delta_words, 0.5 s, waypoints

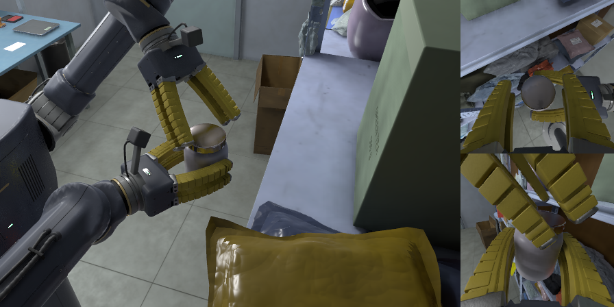R -20 439 502, 76 5 64, 64 0 -76, 74. L -23 377 491, 50 70 -51, -68 -4 -73, 88. Camera 1888, 2 65 76, 100 -3 0

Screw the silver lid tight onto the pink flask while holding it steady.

R up 1 near 1 close 19 L left 2 down 8 tipnear 3 ccw 36 tipleft 32 close 1
